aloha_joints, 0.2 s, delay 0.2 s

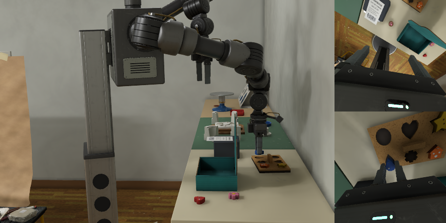R joints 76 -2 -114 61 -63 -2 -13, 543 -46 49, 0 -1 -100, -22 -98 1, 25. L joints 120 -7 -98 123 -64 18 -137, 315 -30 356, 0 0 -100, 0 -100 0, 110. Torso joints 861. Base. Camera -132 -1664 534, 17 97 -18, 98 -18 -4
[2.090, -0.130, -1.706, 2.154, -1.111, 0.316, -2.389, 1.00, 1.322, -0.028, -1.983, 1.061, -1.106, -0.028, -0.218, 0.23, 0.861, 0.000, 0.000, 0.000]

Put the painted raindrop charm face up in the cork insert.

[2.090, -0.131, -1.706, 2.153, -1.111, 0.317, -2.390, 1.00, 1.294, -0.042, -1.999, 1.012, -1.081, -0.026, -0.245, 0.00, 0.861, 0.000, 0.000, 0.000]
